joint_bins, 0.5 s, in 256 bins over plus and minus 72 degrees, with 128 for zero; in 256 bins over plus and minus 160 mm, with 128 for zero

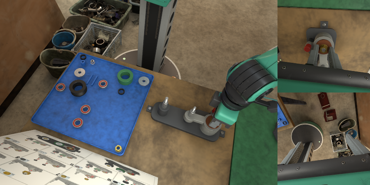R joints 117 76 -84 123 -66 113 -128, 398 -379 1161, 0 0 -100, 0 -100 0, 110. L joints 112 77 -120 114 -89 79 -56, 485 437 920, 0 0 -100, 100 -3 0, 26. Torso joints 606. Camera 822 317 1472, -48 -20 -85, -44 89 4

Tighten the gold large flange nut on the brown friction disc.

128 128 128 128 128 128 128 255 126 128 130 128 128 129 230 60 128
